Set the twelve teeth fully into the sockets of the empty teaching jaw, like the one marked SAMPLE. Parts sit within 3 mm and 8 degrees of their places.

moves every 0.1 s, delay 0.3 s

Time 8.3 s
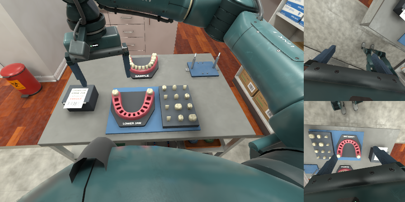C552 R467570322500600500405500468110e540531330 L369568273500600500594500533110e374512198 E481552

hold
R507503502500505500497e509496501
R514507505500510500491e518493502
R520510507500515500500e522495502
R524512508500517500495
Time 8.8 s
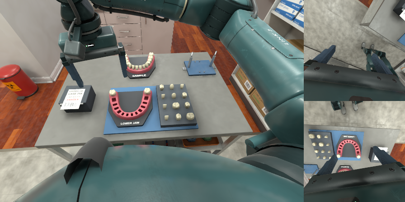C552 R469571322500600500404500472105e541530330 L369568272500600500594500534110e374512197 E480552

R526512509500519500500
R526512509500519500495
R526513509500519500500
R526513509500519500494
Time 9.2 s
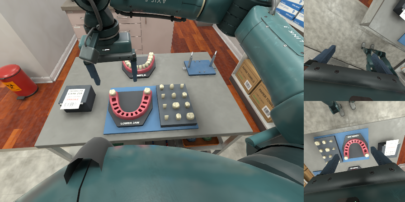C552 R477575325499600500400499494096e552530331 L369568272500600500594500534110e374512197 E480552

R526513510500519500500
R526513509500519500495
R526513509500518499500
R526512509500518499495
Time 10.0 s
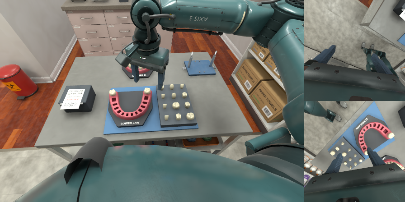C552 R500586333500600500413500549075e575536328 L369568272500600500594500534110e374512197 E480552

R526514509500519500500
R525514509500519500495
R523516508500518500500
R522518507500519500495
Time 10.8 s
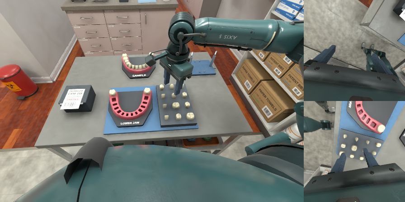C552 R522600340500600500454500589054e594543320 L369568272500600500594500534110e374512197 E480552

R508528503500518500500
R504528502500517500500
R502525500500513500500
R500518500500506500497
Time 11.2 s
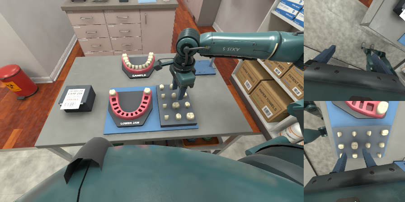C552 R528613342500600500484500599048e597546317 L369568272500600500594500534110e374512197 E480552

R499509500500502500497
R499503500
hold
hold
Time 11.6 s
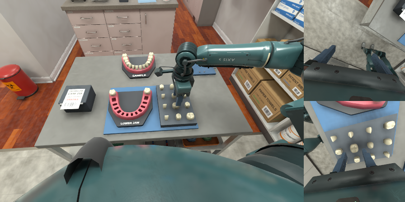C552 R528619342500600500493500600045e597549317 L369568272500600500594500534110e374512197 E480552

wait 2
R501506500
R501514499
R501520499
R500522500
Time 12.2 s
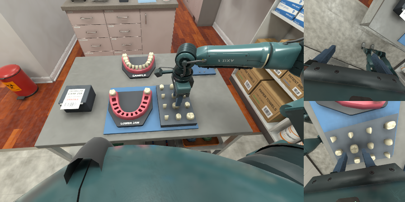C552 R528620342500600500493500600045e597549317 L369568272500600500594500534110e374512197 E480552

R500519500
R500513500
R500506500
R500502500
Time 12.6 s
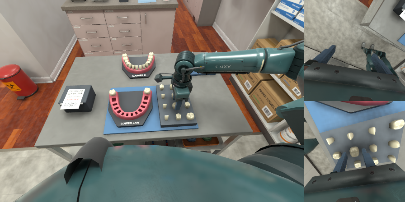C552 R528628342500600500493500600045e595553317 L369568272500600500594500534110e374512197 E480552

hold
R500500500500500500460
R500500500500500500460
R500500500500500500460
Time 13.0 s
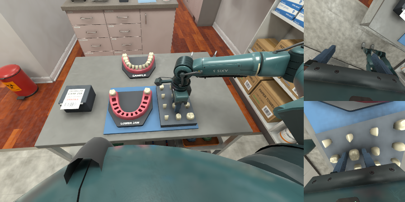C552 R528631342500600500493500600045e595553317 L369568272500600500594500534110e374512197 E480552

hold
hold
hold
hold
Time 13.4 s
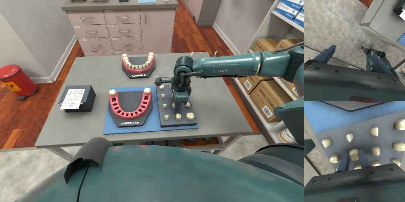C552 R528631342500600500493500600028e595553317 L369568272500600500594500534110e374512197 E480552

hold
R500493500
R500485500
R500478500500499500500
R500475500500496500500
R499476500500490500500
R497479501500485500500
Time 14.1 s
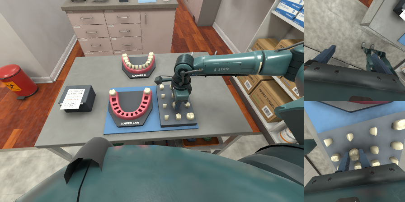C552 R528627342500600500493500600028e596551317 L369568272500600500594500534110e374512197 E480552

R494481502500483500500
R491483503500482500500
R487487504500482500500e489492508
R484491506500482500500
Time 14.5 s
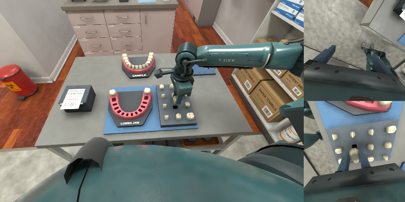C552 R527617342500600500477500597028e596548317 L369568272500600500594500534110e374512197 E480552

R482495506500482500500
R482498506500482500500
R481500506500482500500
R481501507500482500500
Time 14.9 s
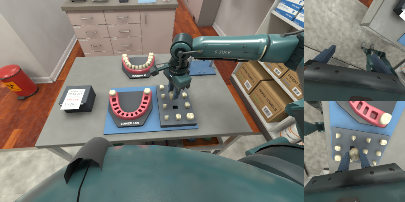C552 R520612345500600500448500586028e591546321 L369568272500600500594500534110e374512197 E480552

R481501507500482500500
R481501506500482500500
R481501506500483501500
R481501506500483501500
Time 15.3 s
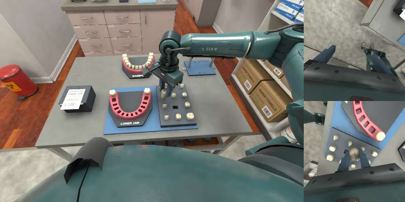C552 R513612347500600500429500571028e583547325 L369568272500600500594500534110e374512197 E480552

R481501506500482500500
R481501506500482500500
R481501507500482500500
R481501507501483500500
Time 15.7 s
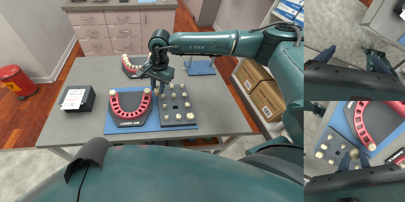C552 R504613350500600500411500546028e574548328 L369568272500600500594500534110e374512197 E480552

R484501506501485500500
R487500504500487501500
R492500502
R497500501500498500500
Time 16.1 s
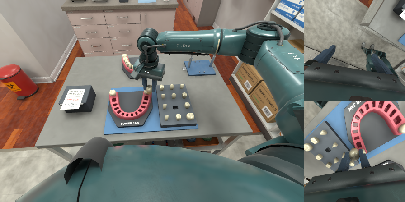C552 R497613353500600500403500525028e566548330 L369568272500600500594500534110e374512197 E480552

hold
hold
R501506500
R502513499
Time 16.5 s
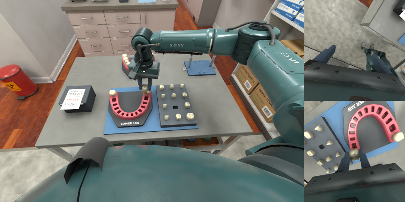C552 R494613354500600500401500516028e564548330 L369568272500600500594500534110e374512197 E480552

R502520499
R501523500
R499519500
R500514500
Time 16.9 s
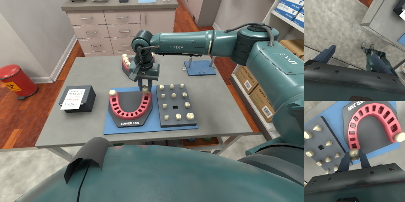C552 R495618354500600500401500516028e564550330 L369568272500600500594500534110e374512197 E480552

R500511500
R500511500
R500511500
R500510500
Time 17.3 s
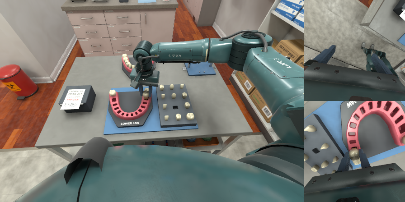C552 R495625354500600500401500516028e563554329 L369568272500600500594500534110e374512197 E480552

hold
R500503500
hold
hold
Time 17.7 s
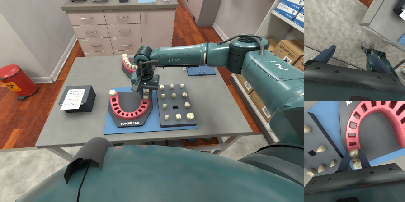C552 R494628354500600500401500516028e563555329 L369568272500600500594500534110e374513197 E480552

R500503500500500500511
hold
hold
hold
hold
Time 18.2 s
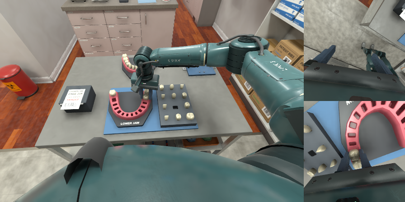C552 R495629353500600500401500516039e563555329 L369568272500600500594500534110e374513197 E480552

hold
hold
R500493500
R500485500
R500478501
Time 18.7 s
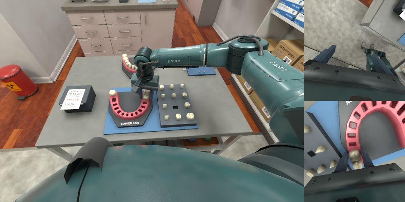C552 R495629353500600500401500516039e563556329 L369568272500600500594500534110e374512197 E480552

R501476501500501500500
R504481503500507500500
R506487505500514500500
R507492507499517500500
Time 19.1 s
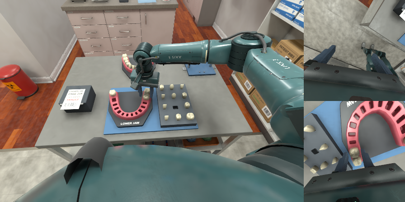C552 R494622354500600500401500516039e564552330 L369568272500600500594500534110e374512197 E480552

R508494508500518500500
R510496509500518500500
R511498510500519500500
R510500510500518500500e504496500
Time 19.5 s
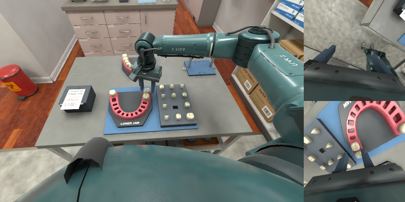C552 R498617356500600500408500539039e567550330 L369568272500600500594500534110e374512197 E480552

R510500509500518499500
R510500510500518500500
R510501510500518500500
R510501509500518500500
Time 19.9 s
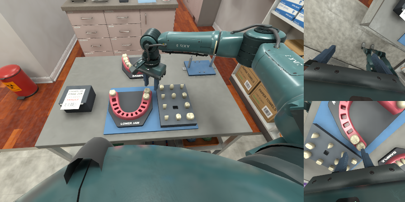C552 R502616360500600500420500560039e569549329 L369568272500600500594500534110e374512197 E480552

R510501509500518500500
R510502509500518500500
R510503510500518500500
R510504509500518500500
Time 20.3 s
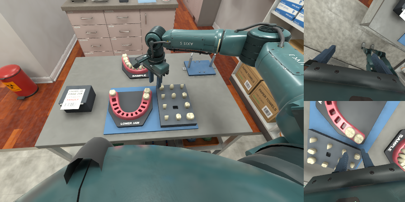C552 R506616364500600500440500580039e571549329 L369568272500600500594500534110e374512197 E480552

R509505509500518500500
R508506508500518500500
R507508507500517500500
R505510505500516500500
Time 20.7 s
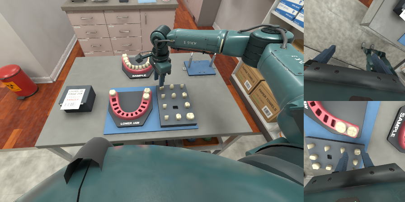C552 R511618368500600500464500593039e573550328 L369568272500600500594500534110e374512197 E480552

R503510503500515499500
R501506501500509499500
R500502500
hold
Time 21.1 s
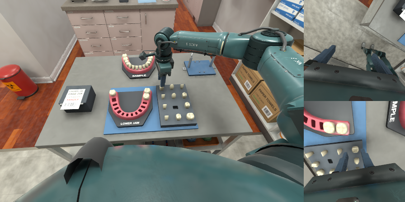C552 R513621371500600500489500599039e572552328 L369568272500600500594500534110e374512197 E480552

hold
R500506501
R501512501
R501516500500500501500
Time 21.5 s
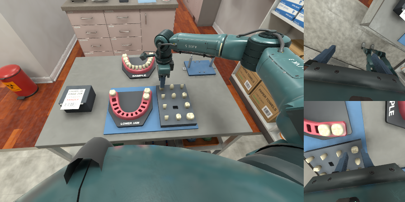C552 R513622371501600500493500600039e572552328 L369568272500600500594500534110e374512197 E480552

R500516500
R500514500
R500511500
hold
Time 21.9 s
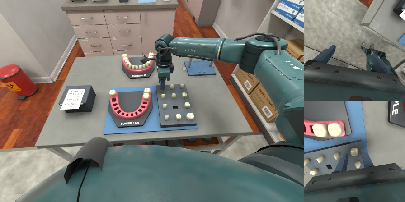C552 R514628371500600500493500600039e572555327 L369568272500600500594500534110e374512197 E480552

hold
R500500500501500500461
hold
hold
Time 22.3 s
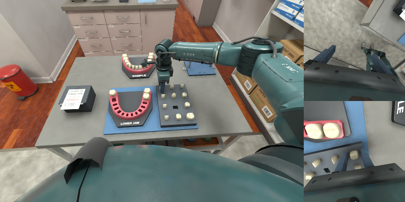C552 R514631371500600500493500600039e571556327 L369568272500600500594500534110e374512197 E480552

hold
hold
hold
hold
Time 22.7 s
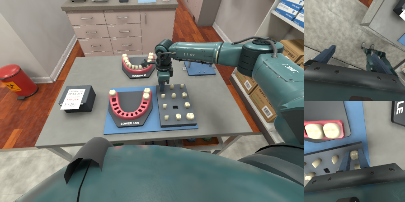C552 R514631371500600501493499600023e571556327 L369568272500600500594500534110e374512197 E480552

hold
R500493500
R500485500
R500478500500498500500
R500475500500495500500
R499476499500489500500
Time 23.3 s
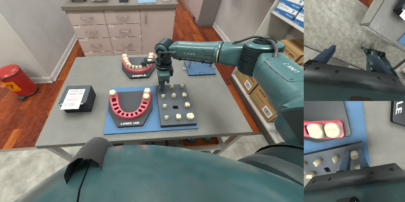C552 R514628371500600501493499600023e572555327 L369568272500600500594500534110e374512197 E480552

R498478497499484500500
R496482494499482500500
R494484492500481500500
R491488489500482500500
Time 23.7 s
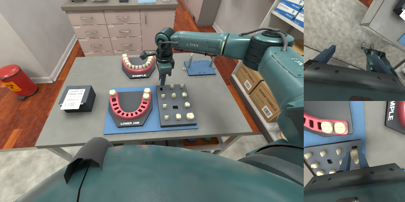C552 R513618371500600500479500598023e574550328 L369568272500600500594500534110e374512197 E480552

R489491487500482500500
R488495485500481500500
R488499485500481500500
R487501485500482500500
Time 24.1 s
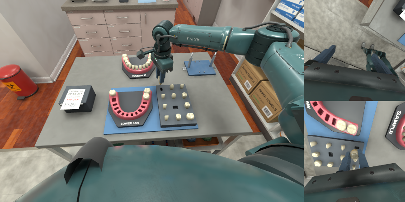C552 R509612365500600500449500586023e573548328 L369568272500600500594500534110e374512197 E480552

R487502484500482500500
R487502484500482500500
R487501484500482500500
R488501485500482500500
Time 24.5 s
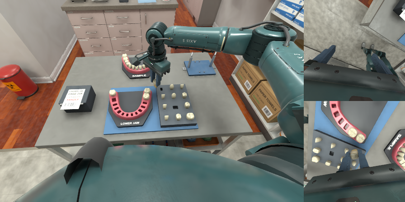C552 R504612360500600500430500571023e572548329 L369568272500600500594500534110e374512197 E480552

R488501485500481500500
R487502484500481500500e493496502
R487502485500482500500e492497502
R489501487500484500500
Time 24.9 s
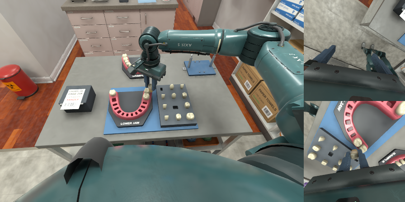C552 R498613353500600500413500549023e569548329 L369568272500600500594500534110e374512197 E480552

R491501489500487500500
R495500493500493500500
hold
hold
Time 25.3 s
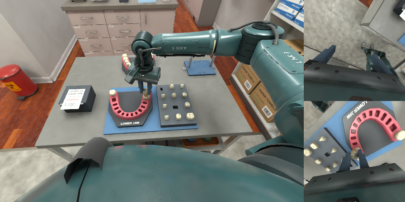C552 R493613347500600500403500525023e566548330 L369568272500600500594500534110e374512197 E480552

hold
R499506500
R499513500
R499520500
R500522500
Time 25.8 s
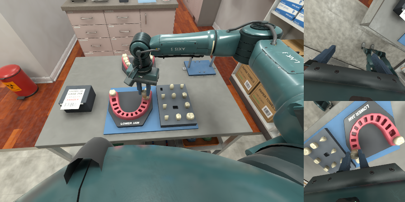C552 R493613346500600500403500525023e565548330 L369568272500600500594500534110e374512197 E480552

R500519500
R500514500
R500512500
R500511500
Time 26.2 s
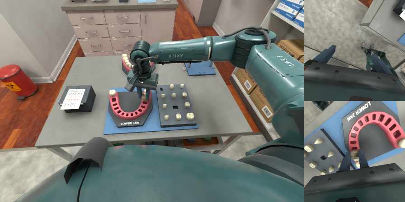C552 R493622346500600500403500525023e564552330 L369568272500600500594500534110e374512197 E480552

R500510500
R500509500
R500505500
hold
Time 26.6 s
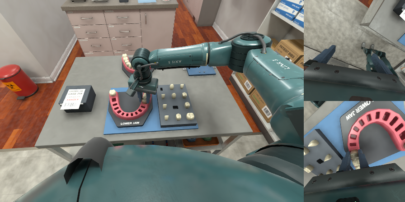C552 R493628346500600500403500525023e563555329 L369568272500600500594500534110e374512197 E480552

hold
R500504500499500500511
hold
hold
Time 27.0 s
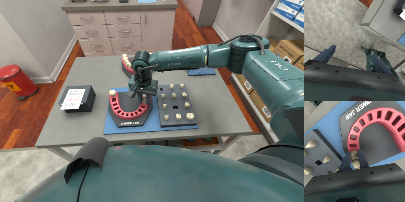C552 R493628346500600501403500525023e563555329 L369568272500600500594500534110e374512197 E480552

hold
hold
hold
hold
